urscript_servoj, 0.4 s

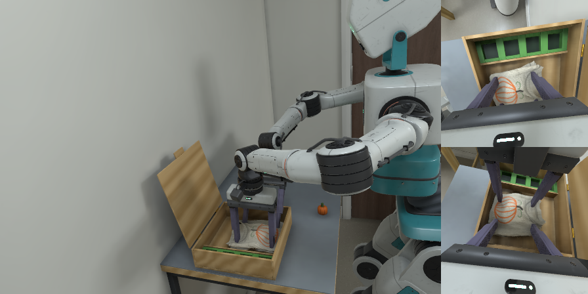R joints 83 -12 -98 66 -85 46 -19, 430 277 34, 1 58 -82, 100 5 5, 92. L joints 104 71 -115 110 -91 75 132, 423 363 31, 5 0 -100, 100 6 5, 92. Torso joints 307. Base. Camera 125 1075 609, 43 -84 -34, -90 -40 -14
servoj([1.4508, -0.2059, -1.7137, 1.1481, -1.4873, 0.8103, -0.3390]) # right
rq_move(72) # right
servoj([1.8189, 1.2357, -2.0042, 1.9189, -1.5944, 1.3171, 2.2981]) # left
rq_move(72) # left
set_torso([0.307])
set_base([0.000, 0.000, 0.0000])

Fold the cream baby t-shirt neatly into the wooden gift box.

servoj([1.4415, -0.2177, -1.7012, 1.1024, -1.4675, 0.8278, -0.3815]) # right
rq_move(54) # right
servoj([1.8095, 1.2131, -2.0009, 1.8861, -1.5828, 1.3129, 2.2823]) # left
rq_move(54) # left
set_base([0.000, 0.000, -0.0001])
